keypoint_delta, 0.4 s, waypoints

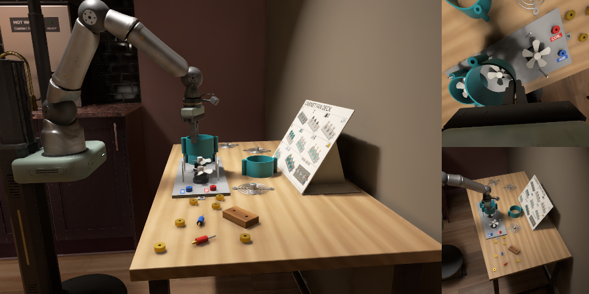R -102 227 1098, 1 100 0, -30 0 -95, 3. Camera 374, 0 23 97, 100 2 0

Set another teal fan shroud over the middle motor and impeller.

R500510500499501495502501504
